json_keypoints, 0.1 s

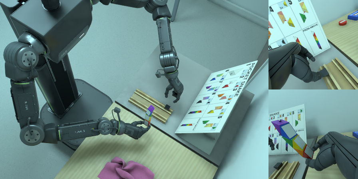R 551 -47 93, 28 80 -52, 95 -19 23, 10, tips 13 23 104, 13 54 106, 5 38 53, -9 36 47, -18 35 43. L 578 135 96, -1 -38 -92, -100 5 -1, 20, tips 13 -17 104, 13 -62 105, 5 -37 63, -8 -34 55, -18 -33 50. Base. Camera 700 -488 1292, -22 41 -88, 83 55 5
{"right": {"points": [517.3, -143.8, 155.1, 537.3, -44.5, 89.0, 565.7, -50.0, 96.0], "thumb": [12.9, 23.4, 103.6], "index": [13.5, 54.0, 105.5], "middle": [5.4, 37.7, 52.6], "ring": [-8.7, 35.7, 46.7], "little": [-18.3, 35.2, 43.0]}, "left": {"points": [579.0, 180.8, 207.1, 557.5, 135.9, 96.1, 597.5, 133.9, 96.4], "thumb": [12.7, -16.6, 104.5], "index": [12.5, -61.9, 105.5], "middle": [5.0, -36.5, 62.6], "ring": [-8.1, -33.9, 55.5], "little": [-17.9, -33.2, 50.2]}, "base": [0.0, 0.0, 0.000]}

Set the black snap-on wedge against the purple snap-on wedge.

{"right": {"points": [517.3, -143.8, 155.0, 541.9, -45.3, 90.2, 561.0, -49.0, 94.9], "thumb": [14.6, 37.6, 99.2], "index": [15.1, 39.7, 100.9], "ring": [-9.0, 35.1, 47.0], "little": [-18.0, 35.2, 43.1]}, "left": {"points": [576.9, 181.0, 181.0, 556.8, 134.0, 70.5, 597.2, 134.5, 70.4], "thumb": [12.0, -16.9, 104.4], "index": [12.4, -62.0, 105.5], "middle": [5.0, -36.6, 63.0], "ring": [-8.9, -33.4, 55.1], "little": [-17.6, -33.4, 50.3]}, "base": [0.1, 0.2, 0.000]}
